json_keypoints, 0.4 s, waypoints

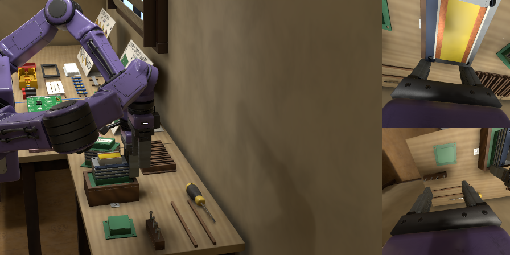R 428 -204 976, 0 0 -100, 2 100 0, 72. L 445 11 851, -2 0 -100, 2 100 0, 68. Base. Camera 120 -1618 1591, 28 90 -35, 96 -29 2
{"right": {"points": [427.7, -204.1, 1095.7, 427.1, -250.4, 975.8, 428.6, -158.1, 975.7]}, "left": {"points": [447.8, 10.8, 970.9, 446.2, 54.8, 850.9, 444.8, -33.5, 851.0]}, "base": [0.0, 0.0, 0.000]}

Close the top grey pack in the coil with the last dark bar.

{"right": {"points": [422.9, -200.5, 1086.4, 426.9, -245.6, 967.2, 418.5, -159.7, 965.6]}, "left": {"points": [447.5, 10.4, 982.4, 445.8, 54.5, 862.4, 444.3, -33.8, 862.5]}}
